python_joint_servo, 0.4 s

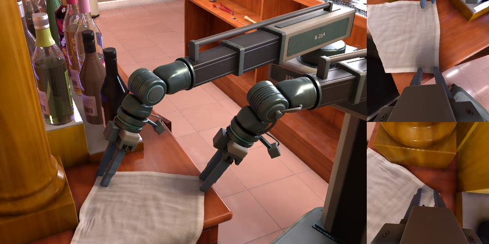R joints 4 121 121 -8 -61 16, 805 -252 -12, 48 -15 -86, -30 -95 0, 30. L joints -18 54 78 13 -62 -27, 644 -80 -12, 37 -34 -86, -68 -74 0, 29. Torso joints 680. Camera 1155 422 591, -56 -63 -53, -74 67 -1
right.servo_j([0.072, 0.121, 0.121, -0.136, -1.058, 0.273])
right.gripper.move(0.030)
left.servo_j([-0.322, 0.054, 0.078, 0.235, -1.091, -0.477])
left.gripper.move(0.029)
torso.move(0.680)

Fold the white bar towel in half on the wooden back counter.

right.servo_j([0.069, 0.122, 0.122, -0.131, -1.068, 0.274])
right.gripper.move(0.020)
left.servo_j([-0.318, 0.056, 0.080, 0.231, -1.104, -0.479])
left.gripper.move(0.019)
